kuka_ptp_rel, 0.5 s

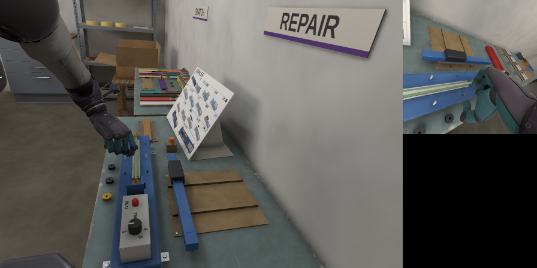R joints 36 84 55 124 46 -88 -39, 441 17 112, 4 -4 -100, 74 -67 5, 24, tips 16 19 107, 17 72 108, 6 43 74, -10 40 66, -21 39 59. Torso joints 847. Base. Camera 497 -621 511, 25 86 -45, 97 -24 8

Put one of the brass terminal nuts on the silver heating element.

PTP_REL {A1 3.91, A2 5.62, A3 2.88, A4 -3.86, A5 9.72, A6 -8.09, A7 14.79}
GRIP(21.2)
SET_thumb({thumb_x 0.2, thumb_y 1.1, thumb_z -0.5})
SET_index({index_x 0.2, index_y -0.9, index_z -1.0})
SET_middle({middle_x 0.0, middle_y 0.0, middle_z -2.8})
SET_ring({ring_x 0.1, ring_y 1.1, ring_z -2.3})
SET_little({little_x -0.5, little_y -0.1, little_z -1.9})
SET_torso({t1 2.7})
